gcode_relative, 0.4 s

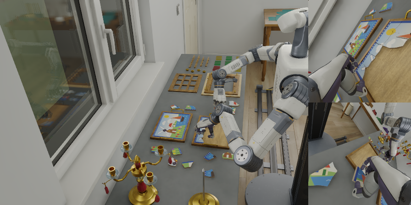R 416 -191 49, 13 3 -99, -27 96 0, 25, tips 17 19 107, 16 75 108, 6 44 63, -10 42 56, -22 42 51. L 484 85 42, 5 15 -99, -95 32 0, 29, tips 16 -16 107, 16 -78 108, 6 -43 74, -10 -41 63, -22 -40 58. Base. Camera 313 1415 1126, 27 -81 -53, -96 -26 -9

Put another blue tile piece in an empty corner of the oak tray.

T1 G91 G1 X-5.8 Y39.0 Z0.5 A0.4 B0.2 C37.8 S10.5
T2 G91 G1 X-26.8 Y92.9 Z-0.9 A0.4 B-0.3 C-13.4 S29.4
T2 M100 (ring) 0.0 0.1 1.4
T2 M100 (little) 0.9 0.2 1.1
